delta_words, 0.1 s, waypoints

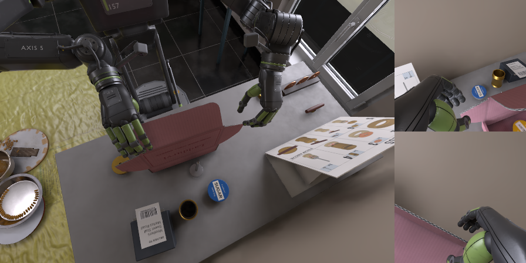R -111 436 162, 34 84 -42, 27 -51 -81, 59, tips 15 12 124, 21 86 126, 4 87 125, -12 88 122, -28 105 102. L 159 457 239, -40 90 -16, -39 -1 92, 26, tips 15 -26 124, 21 -67 126, 4 -67 126, -13 -68 122, -28 -70 109. Base. Camera 721, 5 92 38, 100 -5 0

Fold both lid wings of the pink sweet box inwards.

R left 67 down 18 near 49 tipaway 26 ccw 5 tipright 3 close 31t500512500i500484500m500482500r500482500l499501500 L left 1 tipaway 0 close 1t500500500l500500500 B500500500
